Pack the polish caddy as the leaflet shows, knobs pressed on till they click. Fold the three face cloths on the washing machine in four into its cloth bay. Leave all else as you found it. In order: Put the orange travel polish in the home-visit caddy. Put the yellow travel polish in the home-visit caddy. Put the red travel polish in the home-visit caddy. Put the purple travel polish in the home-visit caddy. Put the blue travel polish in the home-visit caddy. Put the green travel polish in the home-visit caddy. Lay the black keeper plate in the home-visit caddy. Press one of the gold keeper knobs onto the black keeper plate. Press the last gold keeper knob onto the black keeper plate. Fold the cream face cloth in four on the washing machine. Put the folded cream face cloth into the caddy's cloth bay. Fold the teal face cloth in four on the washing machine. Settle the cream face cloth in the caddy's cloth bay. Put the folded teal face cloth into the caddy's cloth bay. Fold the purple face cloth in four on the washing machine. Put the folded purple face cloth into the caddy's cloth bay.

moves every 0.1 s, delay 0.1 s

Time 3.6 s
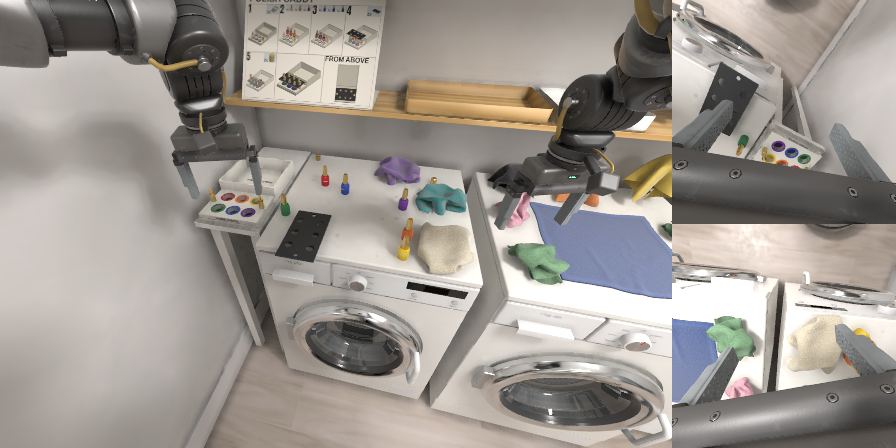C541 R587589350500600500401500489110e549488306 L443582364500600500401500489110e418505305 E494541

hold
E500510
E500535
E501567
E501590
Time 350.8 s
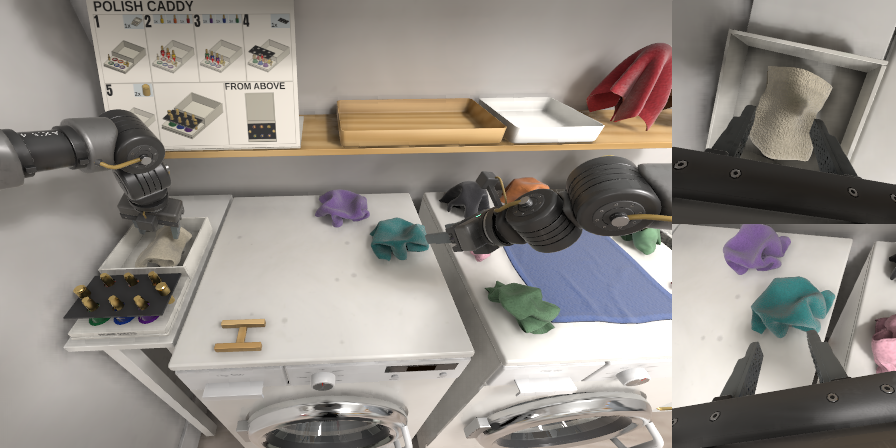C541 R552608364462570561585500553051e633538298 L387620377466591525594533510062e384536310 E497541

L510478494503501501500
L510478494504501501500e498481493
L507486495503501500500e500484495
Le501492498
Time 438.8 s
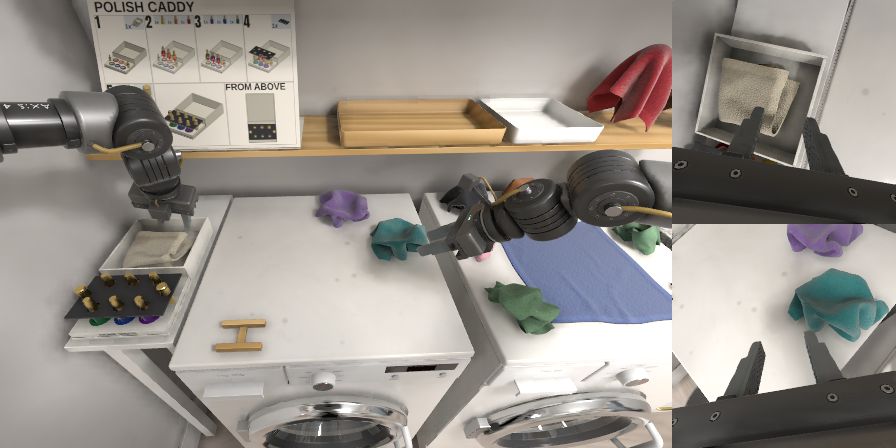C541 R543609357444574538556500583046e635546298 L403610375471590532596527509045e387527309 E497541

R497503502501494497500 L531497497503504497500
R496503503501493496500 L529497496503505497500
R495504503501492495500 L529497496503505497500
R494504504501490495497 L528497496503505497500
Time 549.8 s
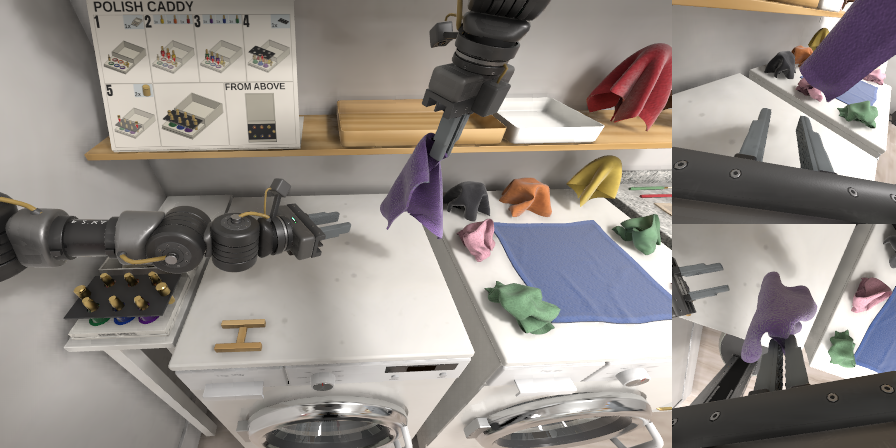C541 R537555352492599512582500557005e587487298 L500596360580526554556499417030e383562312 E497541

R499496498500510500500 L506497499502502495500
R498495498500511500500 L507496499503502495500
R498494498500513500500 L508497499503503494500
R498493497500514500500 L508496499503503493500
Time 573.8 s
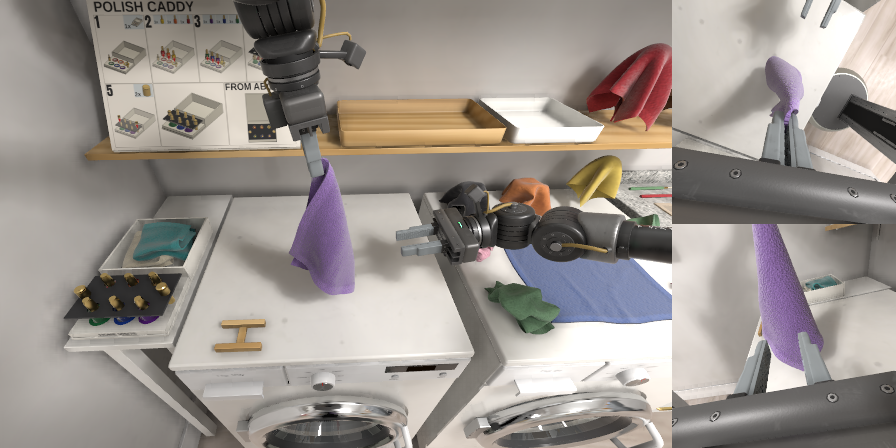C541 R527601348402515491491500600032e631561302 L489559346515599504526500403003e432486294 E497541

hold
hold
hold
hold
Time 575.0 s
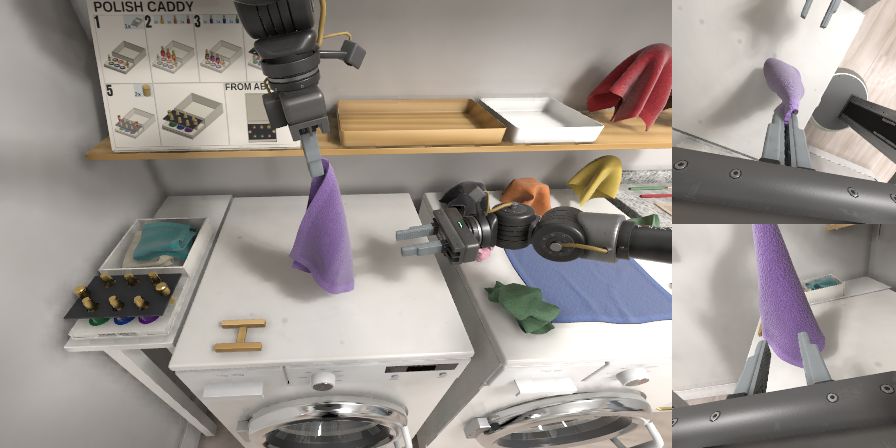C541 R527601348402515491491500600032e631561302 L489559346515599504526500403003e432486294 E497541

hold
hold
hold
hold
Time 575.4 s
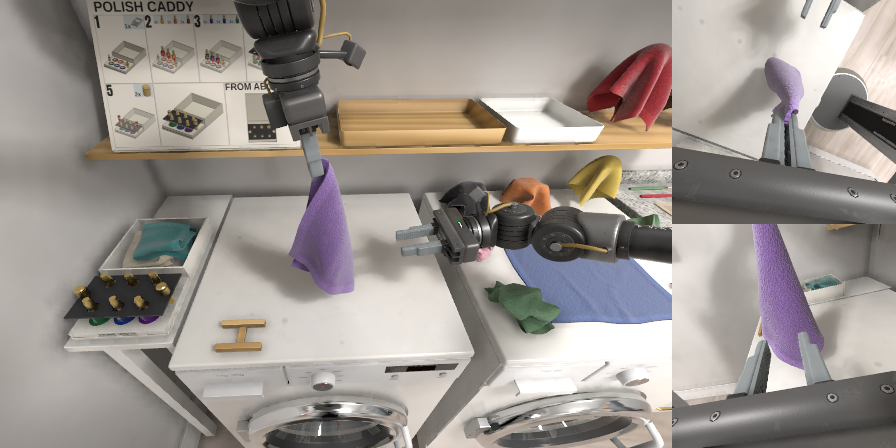C541 R527601348402515491491500600032e631561302 L489559346515599504526500403003e432486294 E497541

hold
hold
hold
L499499501499498500500
L499497503499496500500
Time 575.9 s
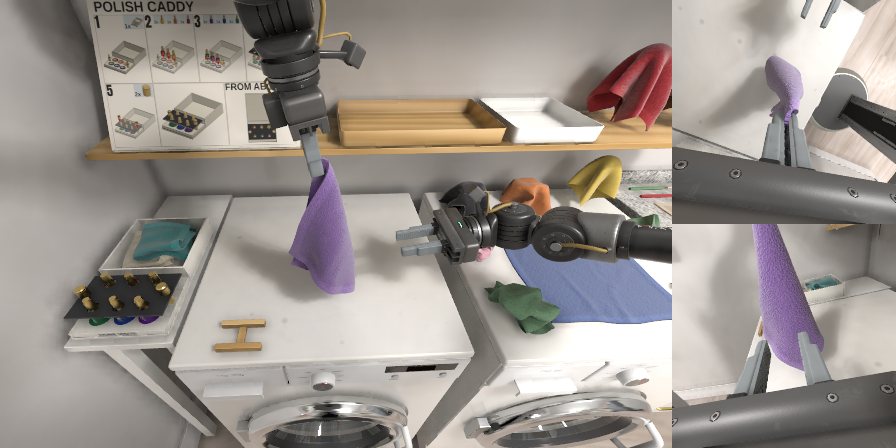C541 R527601348402515491491500600032e631561302 L489559346515599504526500404003e432486294 E497541

L499496504499495500500
R500500500500501500500 L499496504499493500500
R499500499 L498496503499491500500
R499500499500502500500 L498496503499490499500
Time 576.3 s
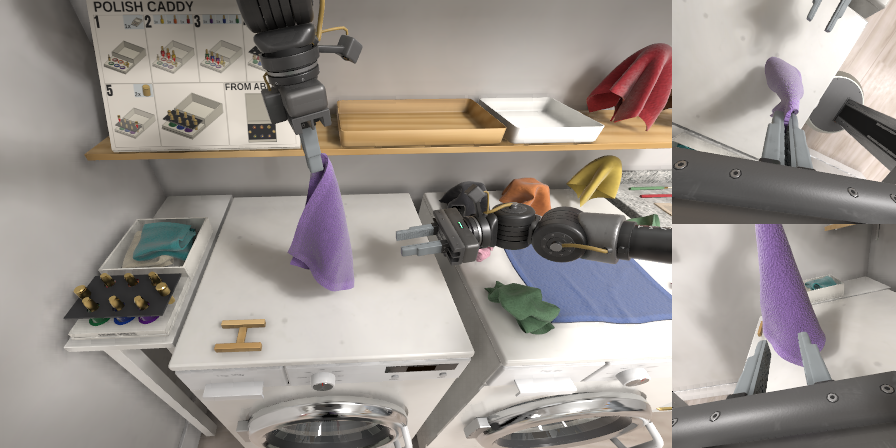C541 R527601348401515492492500600032e631561302 L488558347515599504534498406003e433486294 E497541

R498500499 L498496503499488499500
R498500499500502500500 L498496504498486499500
R498500499500502500500 L498496504498485500500
R499500499500503500500 L499496504497484500500
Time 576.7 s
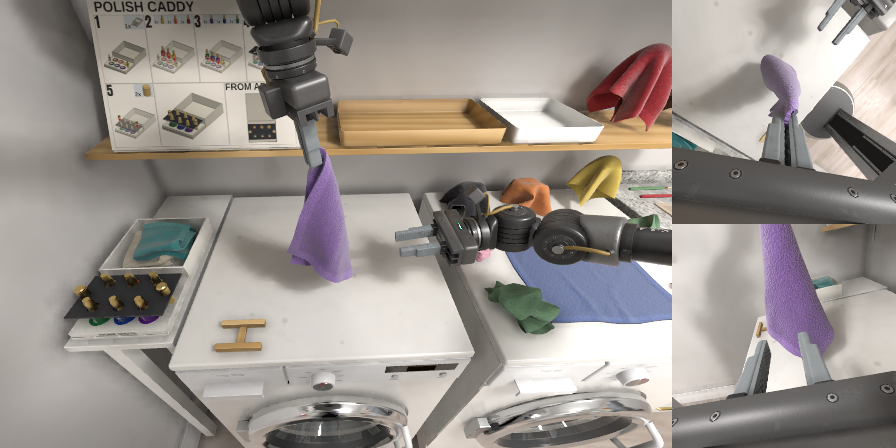C541 R526601348401515494494500600032e632561302 L488556349515599504549496413003e433487295 E497541

R499500498500503500500e500497499 L499498502497483500500
R498499498500503500500e502497498 L500499500497481499500
R497499499500503500500e502499498 L499500499497480499500
R497499499500503500500 L499500500497479499500
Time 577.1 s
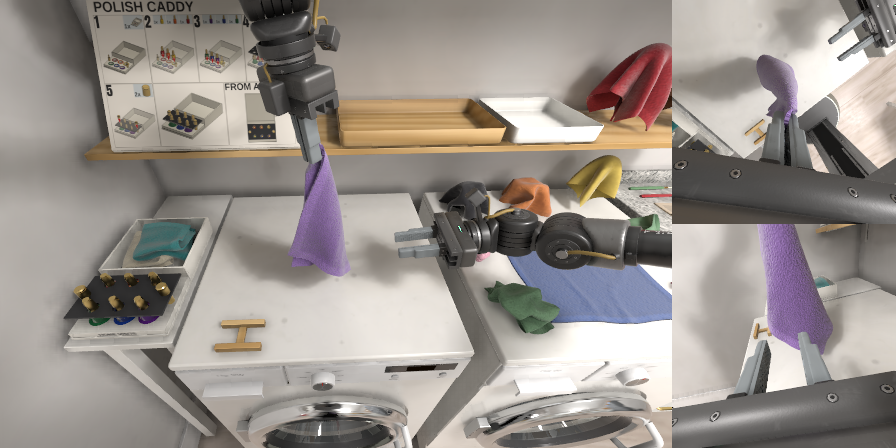C541 R526601347401515498498500600032e632561301 L487555349515599504569492428003e434488296 E497541

R498501498500504500500 L499500500497478499500
R498501498500504501500 L501499500497477499500
R497500498500504501500 L500499500497476499500
R497500498500504500500 L500500500496475499500
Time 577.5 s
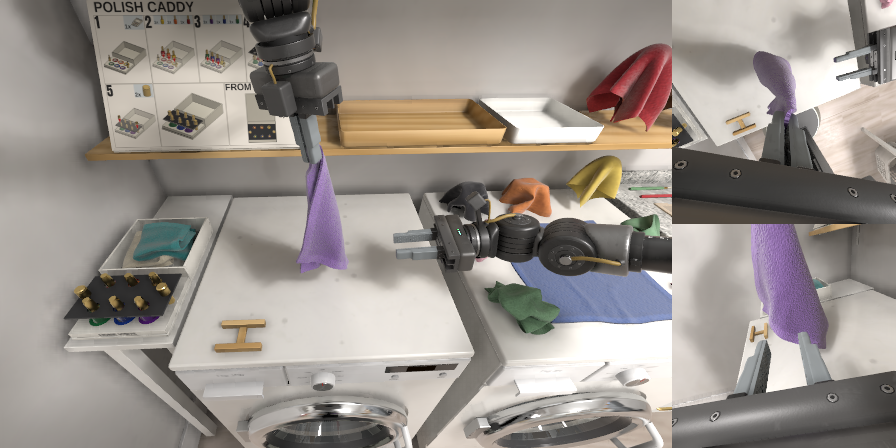C541 R525601347401514503503500600032e634562300 L487555349515599504587489452003e433489298 E497541

R497500498500504500500 L499500500496475499500e501500500
R497500498500504500500 L500500500496474499500
R497500498500505500500 L500499499496474500500
R497500498500505500500 L500500499496473499500e501500500
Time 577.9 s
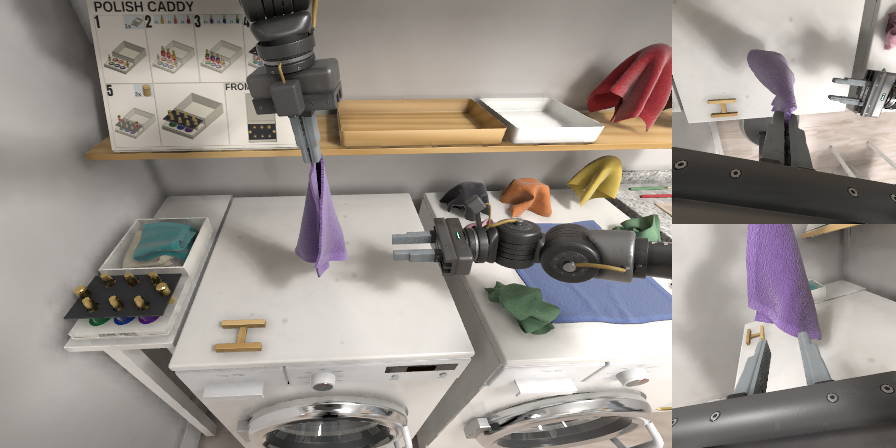C541 R524601346401514509509500600032e635562299 L487555349515599504598486485003e433490298 E497541

R497500498500505501500 L500500500496473499500
R497500498500505501500 L499500500496472499500e499499499
R497500498500505500500 L500499500496473499500e500498499
R497500498500504500500 L500500499496473499500
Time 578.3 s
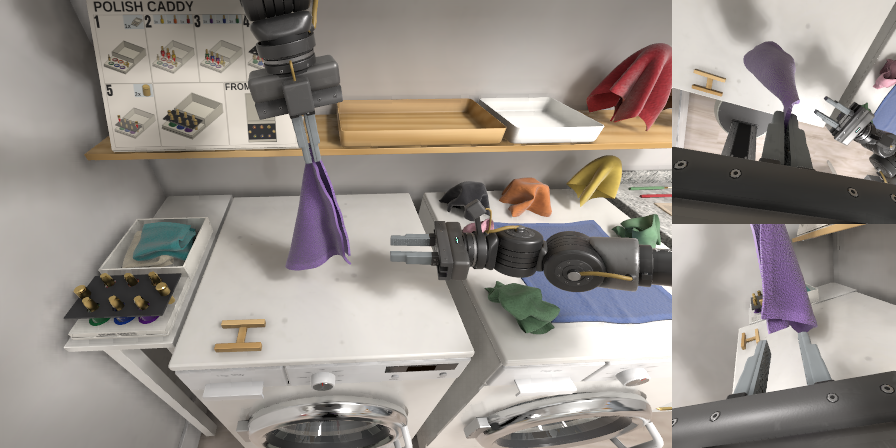C541 R522601345402513516516500599032e636563297 L487555349514599504596485523003e433490299 E497541

R497500498500504500500 L500500499496473499500e500500500
R497500498500505500500 L500500500496473499500e500499498
R497500499501505500500 L500500500496473499500
R497499498501504501500 L500499500496473499500e501500499
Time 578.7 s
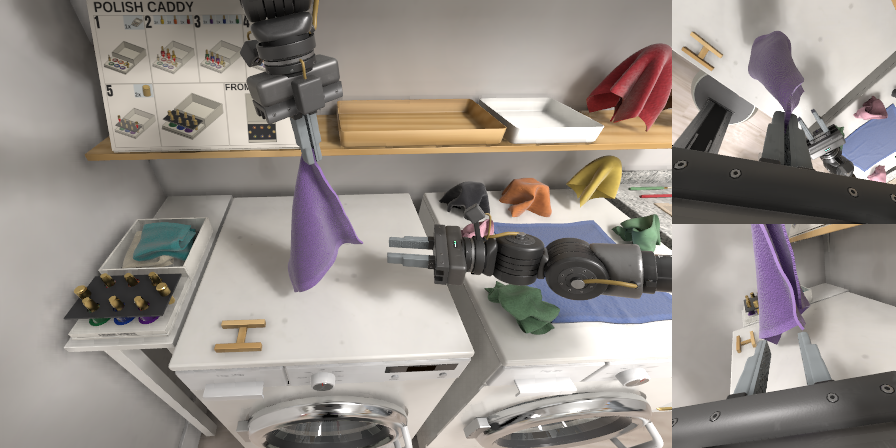C541 R521601345403514522522500598032e636564296 L487555349514599504581486557003e433490298 E497541

R498500498500504501500 L499500500497474499500
R498500498500504500497 L499500500497475499500e501499500
R497500498500504500500 L500500499496476499500
R497500498500504500500 L500499500496476499500e502498498
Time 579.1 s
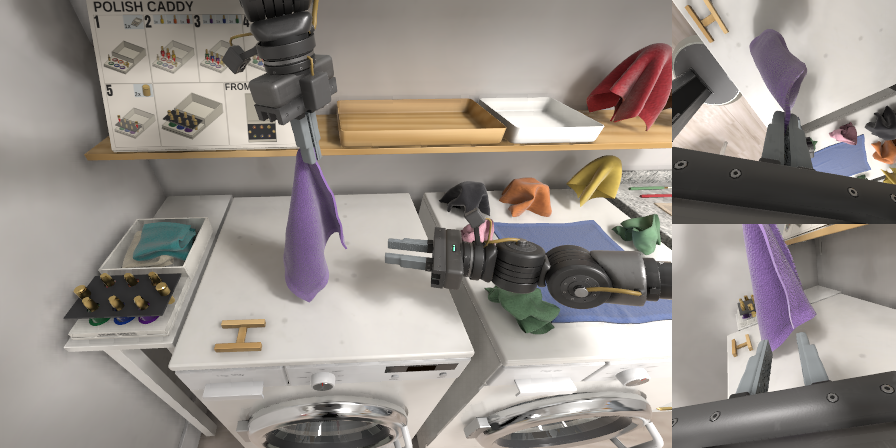C541 R520601344405513527528500596029e636565296 L487555349514599504556488582003e433490298 E497541

R497500498500504500500 L500500500497477499500
R498500499500504500500 L500500500497478500500
R498500498500503500500 L499500499497480499500e500500501
R498500499500503500500 L500500500497481499500
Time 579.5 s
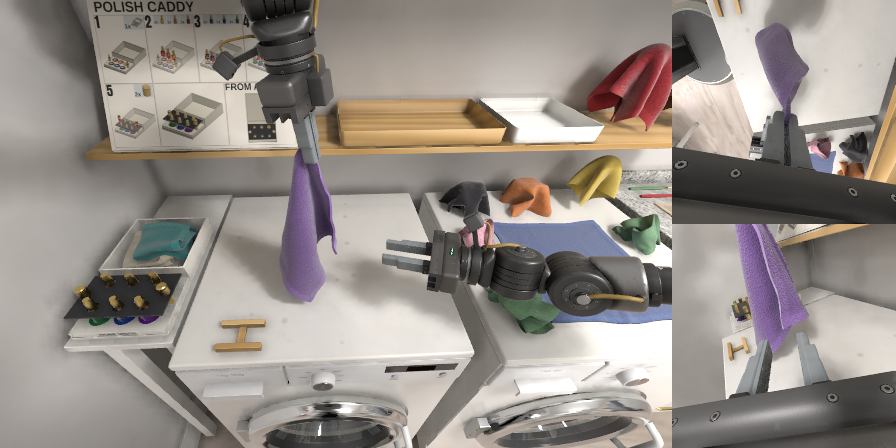C541 R519601343406513532533500594029e636566296 L487555349514599504528492596003e434490299 E497541

R498500499500503501500 L499499500497482499500e500498498
R498500498500503501500 L500499500497483499500
R499500498500502500500 L500499500498484500500
R499499499500502500500 L500500500498485500500e501498498
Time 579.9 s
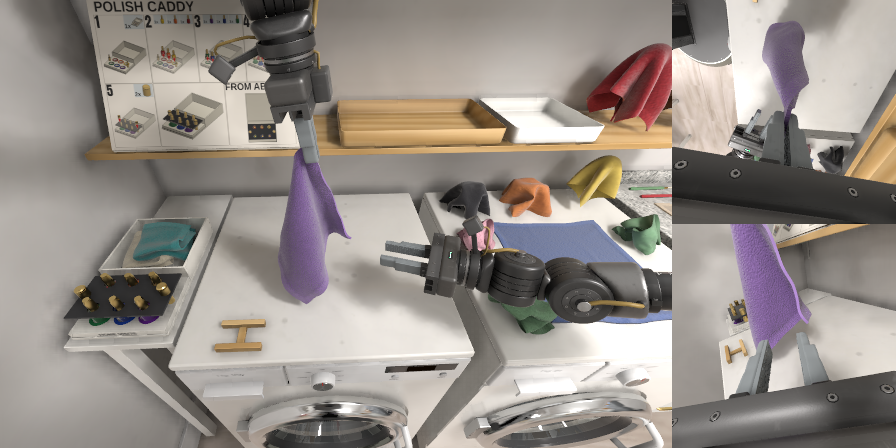C541 R519601343408512536536500593029e636567296 L487555349514599504504496600003e434490298 E497541

R499500500500502500500 L500500500498487500500
R498500499500502500500 L500500499498489499500
L500500499499491499500
R499500499500501500500 L499500500499492500500
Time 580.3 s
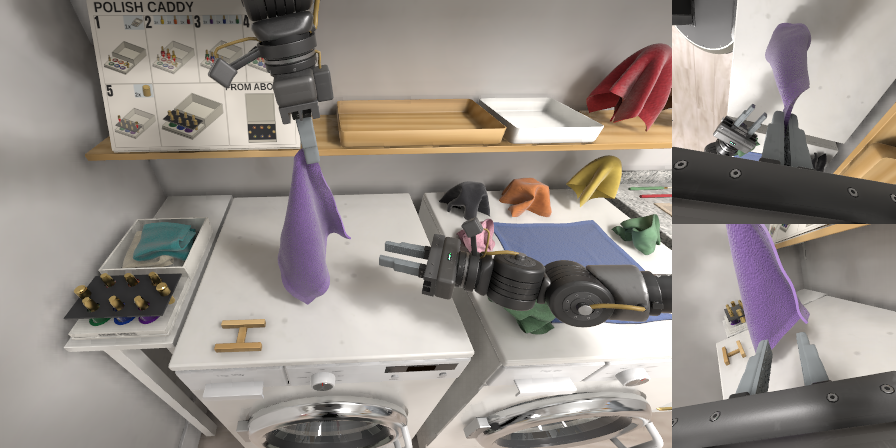C541 R518601343409512539539500592029e636568296 L487555349514599504487498599003e434490298 E497541

L499500500499493500500
L500500500499495500500
L500500500500497500500
hold
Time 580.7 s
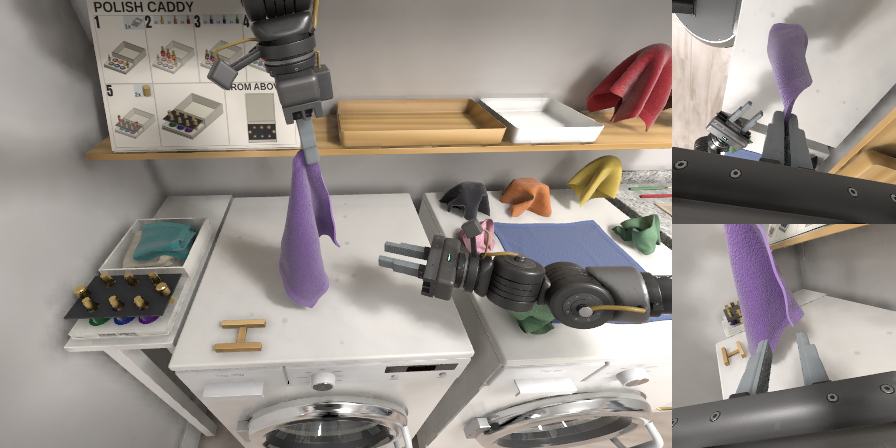C541 R518602343409512539540500592029e636568296 L487555349514599504478499598003e434490299 E497541

hold
hold
hold
hold
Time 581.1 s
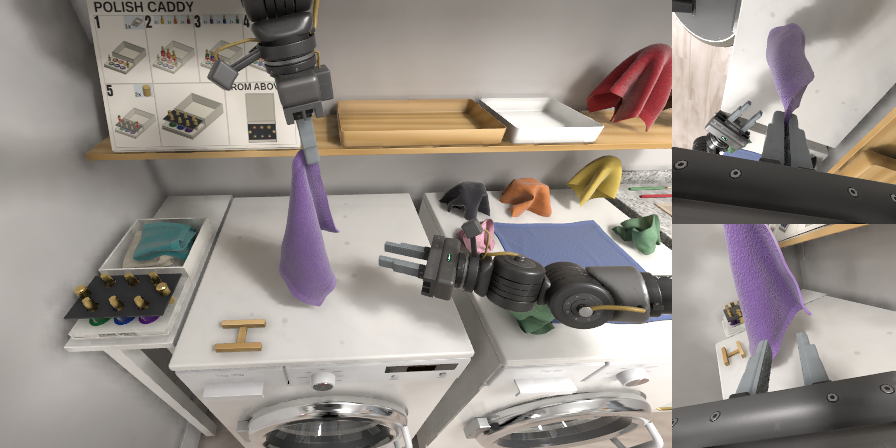C541 R518602343409512539540500592029e636568296 L487555349514599504478499598003e434491299 E497541

hold
hold
hold
hold
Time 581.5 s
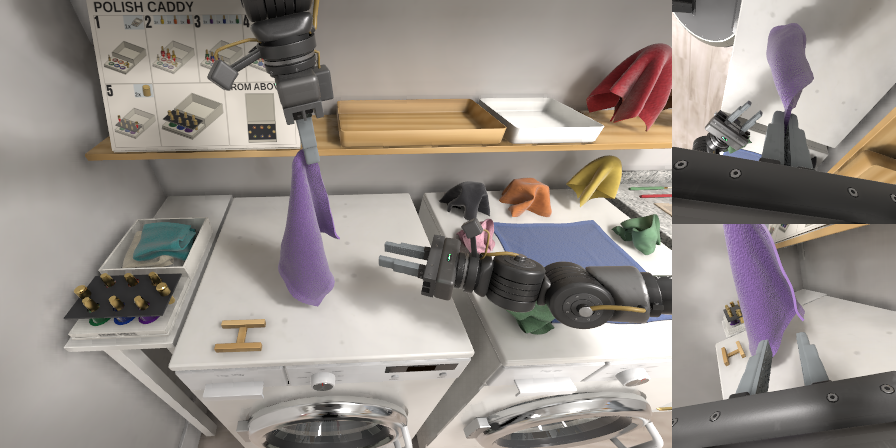C541 R518602343409512539540500592029e636568296 L487555349514599504478499598003e434491299 E497541

hold
hold
hold
hold
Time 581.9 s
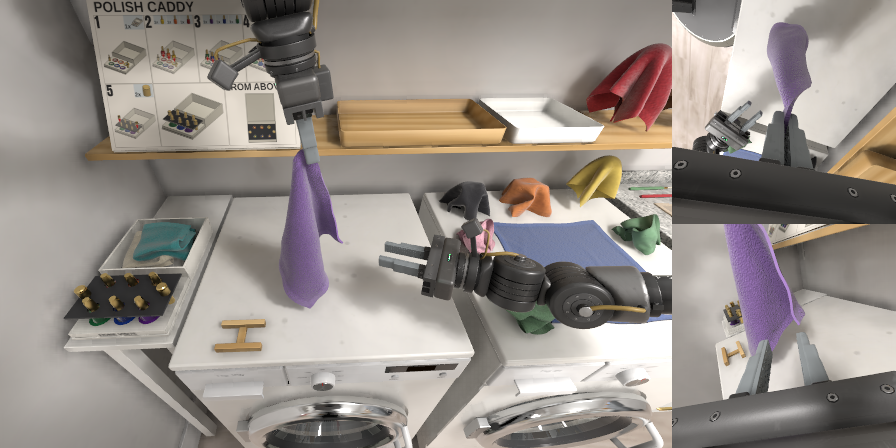C541 R518602343409512539540500592029e636568296 L487555349514599504478499598003e434491299 E497541

hold
hold
hold
hold
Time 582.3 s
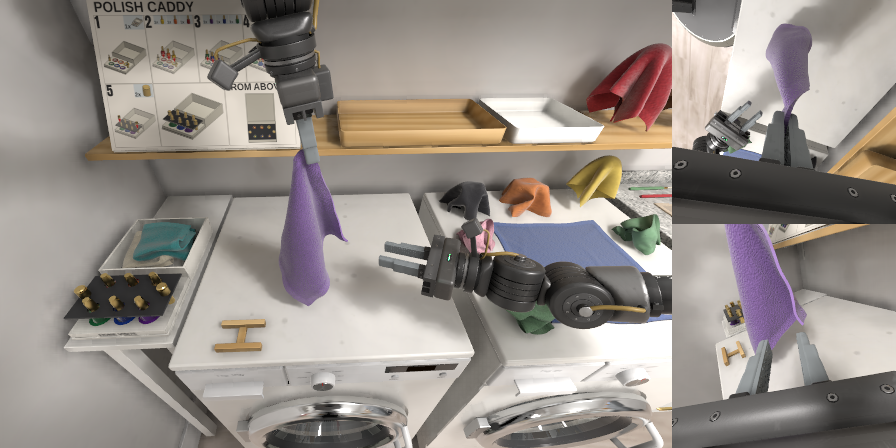C541 R518602343409512539540500592029e636568296 L487555349514599504478499598003e434491299 E497541

hold
L500499499
L500499499500501500500
L500499499500503500500
L500500499500504500500
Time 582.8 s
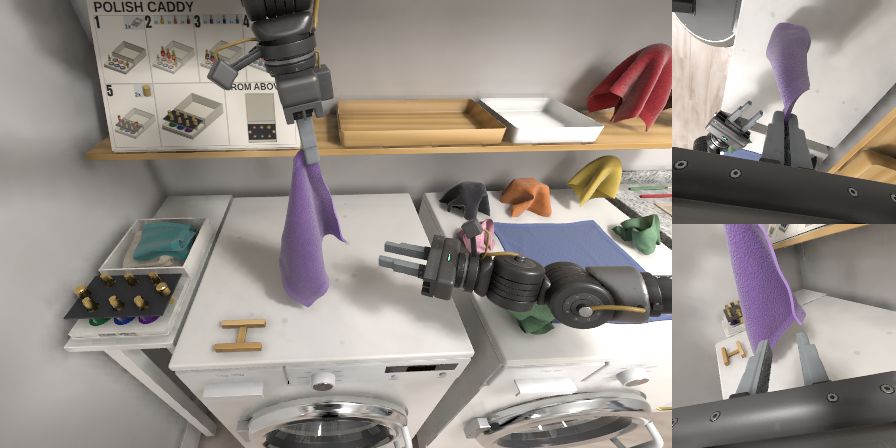C541 R518602343409512539540500592029e636568296 L487555349514599504479499598003e434490299 E497541

L500500499500506500500
L500500498500507500500
L500500498500509500500
L499500498500510500500
